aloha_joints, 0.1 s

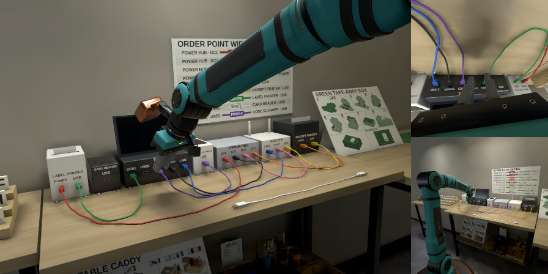R joints -18 3 108 13 35 -22, 744 254 90, 49 30 -82, -53 85 0, 22. Camera -97 413 330, 93 -32 -19, -34 -94 -5
[-0.316, 0.047, 1.892, 0.232, 0.613, -0.388, 0.20]

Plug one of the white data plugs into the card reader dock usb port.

[-0.227, -0.001, 1.947, 0.475, 0.712, -0.841, 0.20]
